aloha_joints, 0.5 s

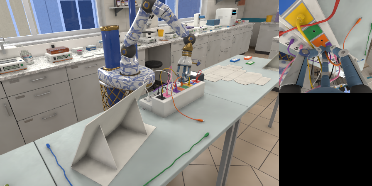R joints -14 25 15 112 -31 53 110, 460 108 168, 8 -31 -95, 47 -83 31, 3, tips 0 -10 146, 8 3 147, -9 4 147. Torso joints 582. Base. Camera 1106 -790 593, -70 58 -42, 66 75 -4
[-0.241, 0.438, 0.258, 1.949, -0.541, 0.923, 1.917, 0.02, 0.000, -0.010, 0.146, 0.008, 0.003, 0.147, -0.009, 0.004, 0.147, 0.582, 0.000, 0.000, 0.000]

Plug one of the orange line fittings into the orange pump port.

[-0.235, 0.453, 0.248, 1.976, -0.549, 0.875, 1.923, 0.00, 0.000, -0.006, 0.144, 0.006, 0.000, 0.145, -0.006, 0.000, 0.145, 0.582, 0.000, 0.000, 0.000]
